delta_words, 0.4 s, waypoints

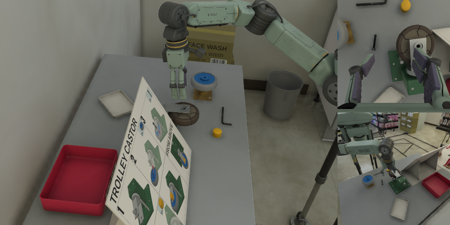R 65 700 988, 14 98 -12, -23 -8 -97, 78. Base. Camera 1653, 2 63 78, 100 -3 0

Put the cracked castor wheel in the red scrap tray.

R right 8 down 17 near 63 tipaway 6 ccw 7 tipleft 8 open 38 B500500500
